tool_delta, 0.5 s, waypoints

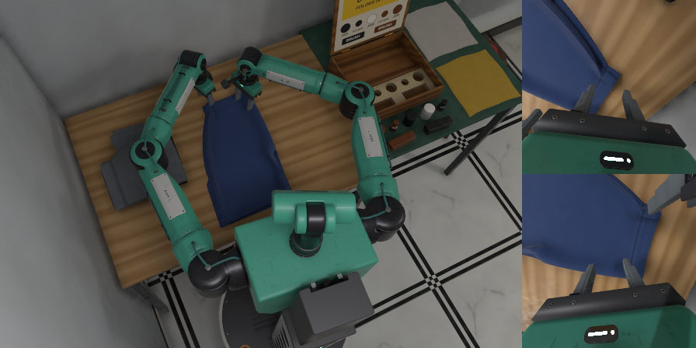R -24 1458 946, -10 99 -11, -69 1 72, 52. L -165 1468 970, 13 99 0, -68 9 72, 52. Base. Camera 1559, 2 91 41, 100 -3 0

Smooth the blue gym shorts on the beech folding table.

R435571516500504538500 L474497519502499536500
